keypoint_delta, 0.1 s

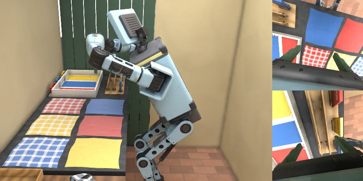R -207 609 2048, 0 100 0, 100 0 4, 110. L -250 503 1676, 0 100 0, 1 0 -100, 110. Base. Camera 1569, 1 36 93, 100 -3 0

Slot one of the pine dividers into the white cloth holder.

R501499499500500500500500500 L501499499500501500500501500 B505495501
